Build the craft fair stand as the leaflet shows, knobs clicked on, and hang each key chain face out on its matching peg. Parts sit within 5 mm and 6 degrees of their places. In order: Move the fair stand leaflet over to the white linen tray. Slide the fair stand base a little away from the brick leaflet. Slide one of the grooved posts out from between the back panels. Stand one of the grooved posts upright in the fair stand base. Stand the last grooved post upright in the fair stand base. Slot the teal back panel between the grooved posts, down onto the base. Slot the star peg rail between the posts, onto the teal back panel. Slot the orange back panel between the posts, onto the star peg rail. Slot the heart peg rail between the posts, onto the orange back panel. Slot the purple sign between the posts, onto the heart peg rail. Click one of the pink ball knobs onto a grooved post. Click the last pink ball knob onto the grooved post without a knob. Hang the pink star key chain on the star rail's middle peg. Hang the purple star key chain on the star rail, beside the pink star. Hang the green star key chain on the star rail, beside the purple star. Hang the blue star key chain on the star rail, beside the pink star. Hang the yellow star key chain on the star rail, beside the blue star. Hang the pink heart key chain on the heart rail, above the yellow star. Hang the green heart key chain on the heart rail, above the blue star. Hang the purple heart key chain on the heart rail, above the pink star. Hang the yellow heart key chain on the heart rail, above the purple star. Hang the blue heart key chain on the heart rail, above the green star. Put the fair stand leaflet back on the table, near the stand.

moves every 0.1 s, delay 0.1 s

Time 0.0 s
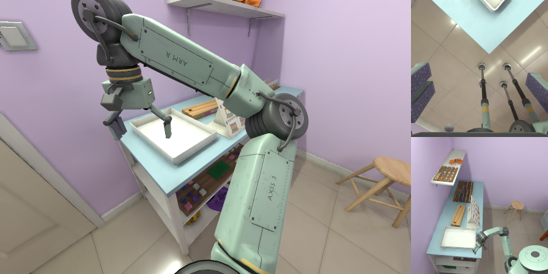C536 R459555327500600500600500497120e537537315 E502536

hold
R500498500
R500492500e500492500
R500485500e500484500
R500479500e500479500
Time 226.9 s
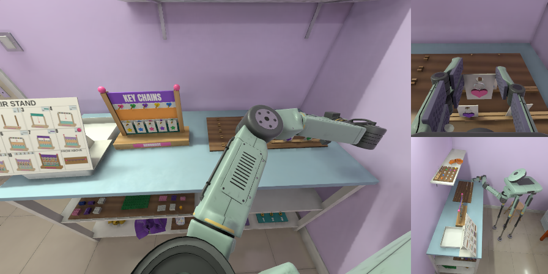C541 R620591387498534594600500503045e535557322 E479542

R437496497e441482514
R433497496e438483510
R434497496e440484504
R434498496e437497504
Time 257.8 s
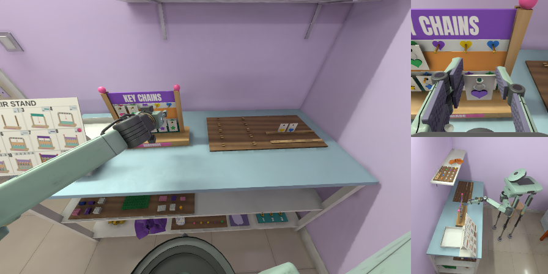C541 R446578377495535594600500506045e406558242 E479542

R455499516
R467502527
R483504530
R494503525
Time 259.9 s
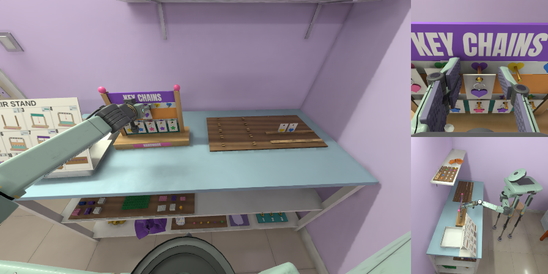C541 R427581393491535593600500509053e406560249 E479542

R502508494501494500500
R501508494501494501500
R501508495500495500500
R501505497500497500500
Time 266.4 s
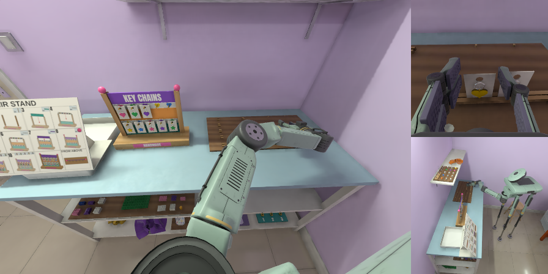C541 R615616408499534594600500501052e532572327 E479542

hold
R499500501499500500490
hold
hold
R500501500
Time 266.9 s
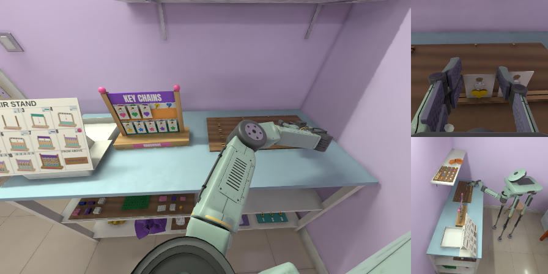C541 R615616408500535594600499500046e531572327 E479542

hold
R500501500500500501496
hold
R500501500500500500500
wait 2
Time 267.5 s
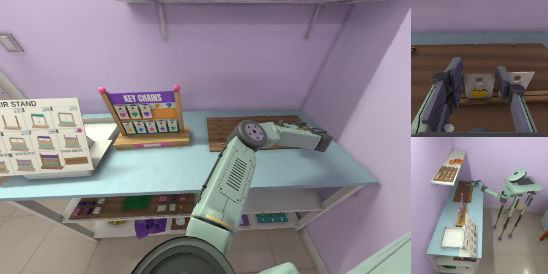C541 R615616408500534594600500500045e531572327 E479542

hold
R500494500
R500485500
R500472500
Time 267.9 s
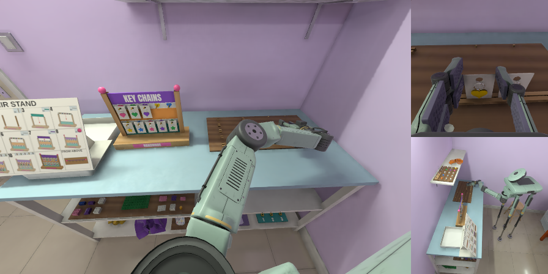C541 R615615408500534594600500500045e531571327 E479542

R499462500
R496456500
R490454499
R474467495
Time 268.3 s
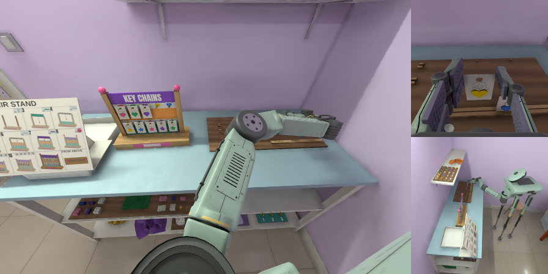C541 R613596407500535594600500500045e527560327 E479542

R457480492
R444490491500499500500
R437494490
R435496489e439483500
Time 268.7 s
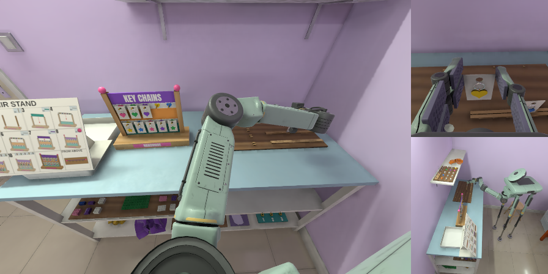C541 R595590404500534594600500500045e511552329 E479542

R435496488e436495499
R434496488e435500496
R436495489e436507493
R435495489e436507487
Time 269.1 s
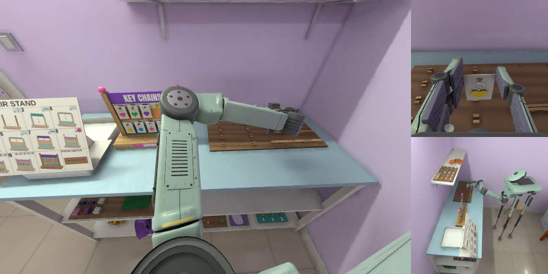C541 R563587398499535594600500501045e475548328 E479542

R436495490500498500500e440499480
R435495489e441495473
R435495488e438510471
R435496489e439516466
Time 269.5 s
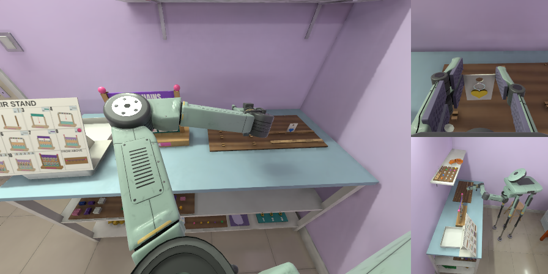C541 R538585393498534594600500502045e455547320 E479542

R435496490e443508458
R437495489e448502451
R436494488e452503445
R436495488500499500500
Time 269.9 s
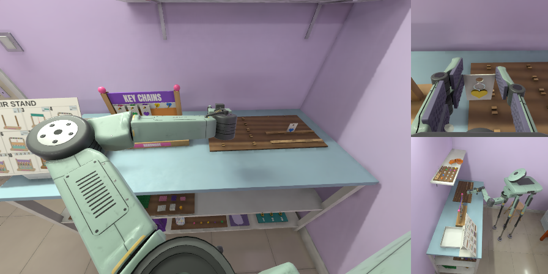C541 R510582388498535594600500502045e430551302 E479542

R436495489
R436495489
R436495488
R436495488
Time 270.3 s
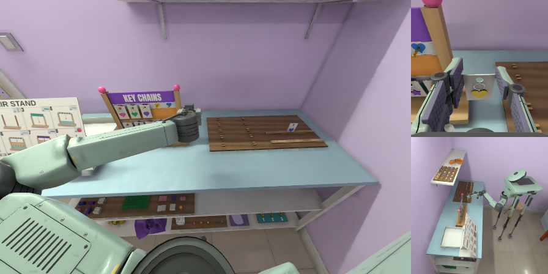C541 R482580383497535594600500503045e413553275 E479542

R437495489
R438495491500499500500
R440496496
R452499510
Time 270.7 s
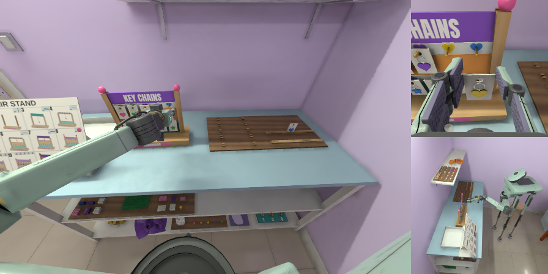C541 R451578379497534594600500503045e407555244 E479542

R467502524
R483503529
R493503525
R499502513
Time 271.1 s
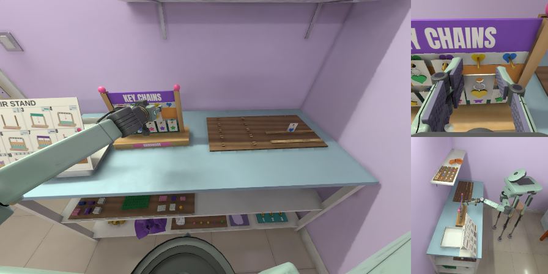C541 R442578389497535594600500503045e407555247 E479542

R501501504
hold
hold
hold
R500500505
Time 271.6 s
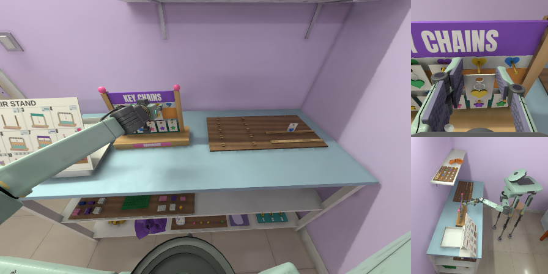C541 R442579391497534594600500504045e407555250 E479542

R500500510
R500501510
R499502507500500500510
R499502503500500500507
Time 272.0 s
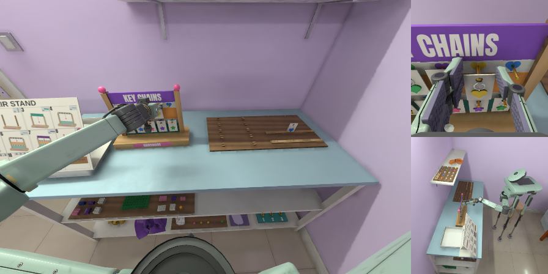C541 R442579394497535594600500504045e407555253 E479542

hold
hold
R500501499500499500500
R501504497500497500500
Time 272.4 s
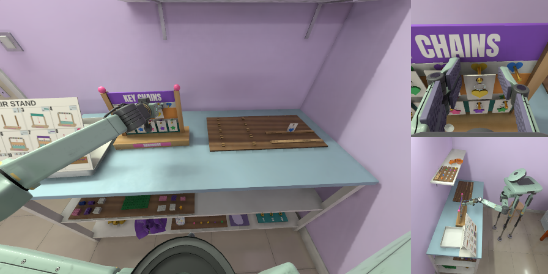C541 R441580395497535594600500504053e407556254 E479542

R502507495500494500500
R502509495500493500500
R501509495500492500500
R501509495500493500500
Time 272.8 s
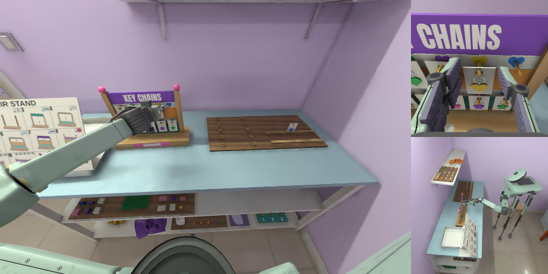C541 R442582393490535593599500511053e407560255 E479542

R501507495500494500500
R501504497500496500500
hold
hold
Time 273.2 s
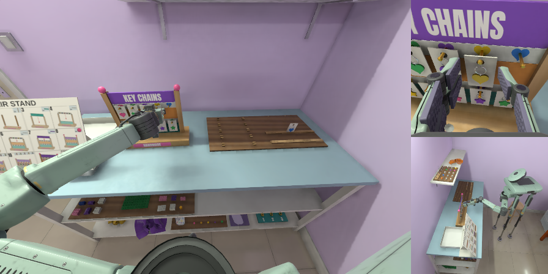C541 R442585391482534592598500520053e406563257 E479542

R500500500500500500483
hold
hold
hold
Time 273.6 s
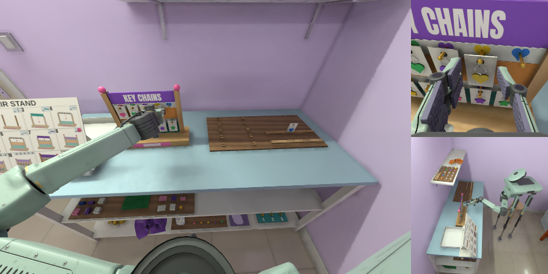C541 R442585391481534592598500520046e406563258 E479542

hold
hold
hold
R500500503
R500500507
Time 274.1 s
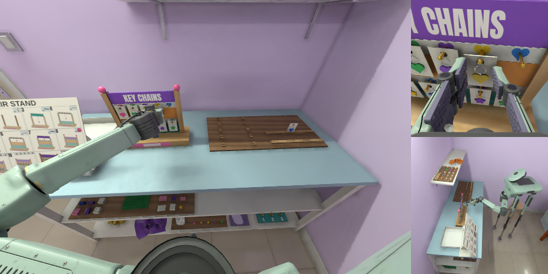C541 R442585391481534592598500520036e406563258 E479542

R499501508
R499500507
R500500504
R500500502
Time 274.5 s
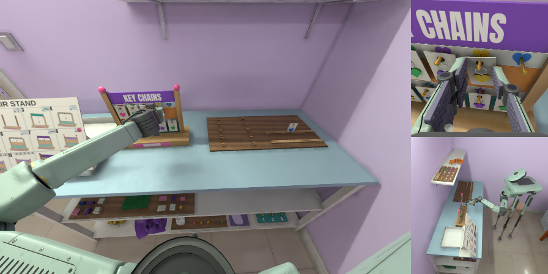C541 R442585394481534592598500520036e407563260 E479542

hold
hold
hold
hold
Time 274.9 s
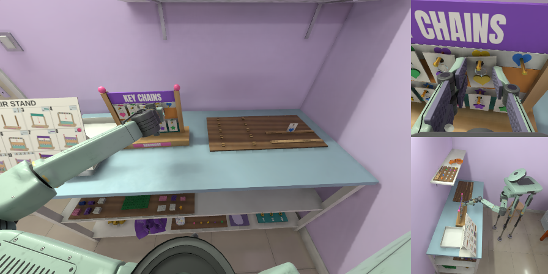C541 R442585394481534592598500520036e407563261 E479542

R501499485
R504497470500500500517
R513496462
R525497465
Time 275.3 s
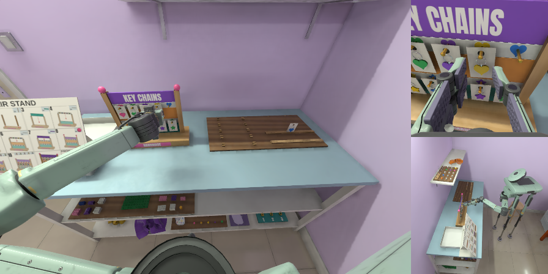C541 R445584384481534592598500520042e406562252 E479542

R540500479500501500500
R554503494500502500500
R562505505
R565505509500502500500
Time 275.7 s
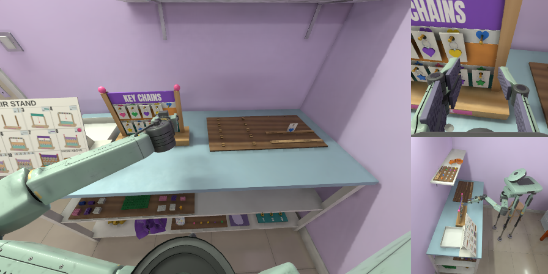C541 R463585379483534592598500518053e407561257 E479542

R563504510500502500500
R564505509499502500500
R563505509500502500500
R564504509500502500500e539498560
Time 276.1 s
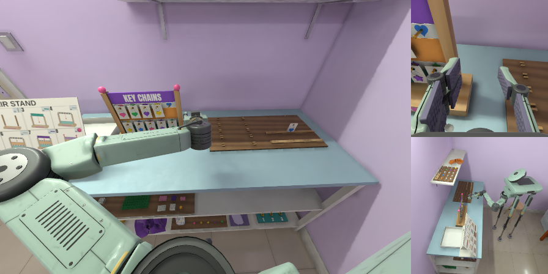C541 R491587383485534593599500516053e416557285 E479542

R562504509500502500500e543500555
R563505509500502500500e549501552
R565505509500502500500e553501548
R563505509500502500500e554502541
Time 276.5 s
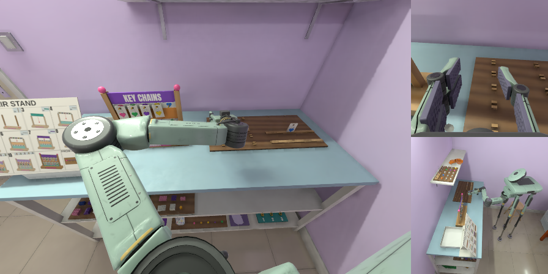C541 R519589387488534593599500513053e435557310 E479542

R564504509500502500500e556503536
R564505509500502500500e557506531
R563505509500502500500
R564504509500503500500
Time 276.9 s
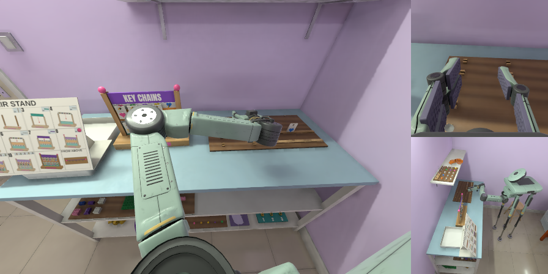C541 R547591391490534593599500511053e460559326 E479542

R565505509
R563505509500502500500e559495508
R562504509500503500500e557495503
R563503509500503499500e557504501
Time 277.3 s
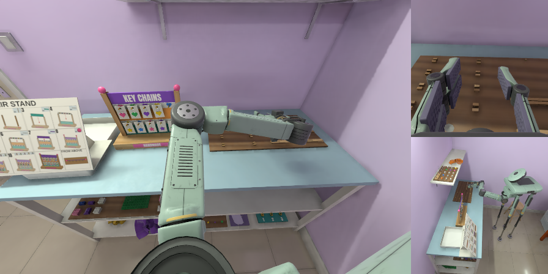C541 R578593395493534594600501508053e494558333 E479542

R563505510500503499500e557513499
R562505510
R563507510500503500500
R562511511e560512483
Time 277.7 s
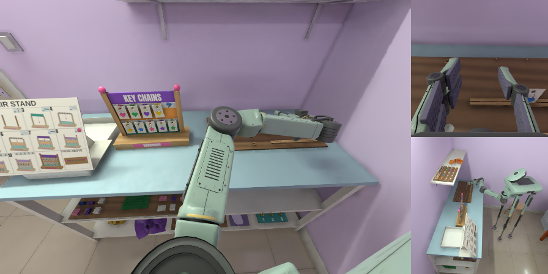C541 R603595399495534594600500506053e513563332 E479542

R554517512e557513479
R548522513e554519476
R535521511
R521516508
